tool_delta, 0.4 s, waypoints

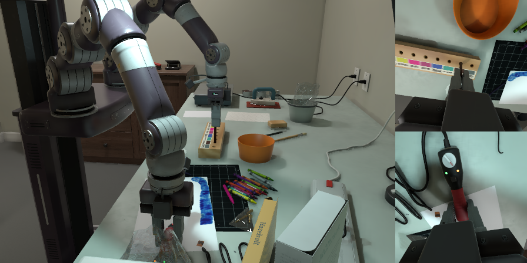R -61 423 531, 0 100 0, -99 0 14, 28. L 58 332 1007, 0 100 1, -13 1 -99, 7. Base. Camera 442, 0 34 94, 100 1 0

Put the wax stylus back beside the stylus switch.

R498500476500500500524 L500500516500500500515 B500500500
